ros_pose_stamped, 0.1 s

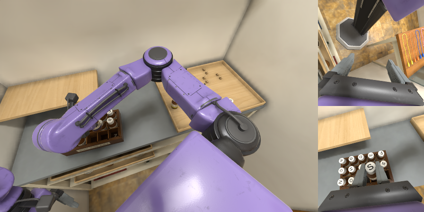R 477 -25 195, 58 -33 -74, -49 -87 0, 28. L 239 200 165, -50 1 -86, -54 77 32, 94. Base. Head -44 55. Camera 102 -49 643, 41 -40 -82, -69 -72 0
right_pose: {position: {x: 0.4770, y: -0.0250, z: 0.1947}, orientation: {x: 0.903, y: -0.235, z: 0.347, w: 0.091}}
right_gripper: {position: 0.0278}
left_pose: {position: {x: 0.2392, y: 0.2002, z: 0.1655}, orientation: {x: 0.323, y: -0.910, z: -0.090, w: 0.244}}
left_gripper: {position: 0.0940}
base: {forward: 0.0000, left: 0.0000, turn_left: 0.000}
head: {pan: -0.768, tilt: 0.963}

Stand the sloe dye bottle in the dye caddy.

right_pose: {position: {x: 0.4829, y: 0.0190, z: 0.1773}, orientation: {x: 0.897, y: -0.125, z: 0.421, w: 0.055}}
right_gripper: {position: 0.0002}
left_pose: {position: {x: 0.2392, y: 0.1998, z: 0.1654}, orientation: {x: 0.323, y: -0.910, z: -0.090, w: 0.244}}
base: {forward: 0.0000, left: 0.0001, turn_left: 0.000}
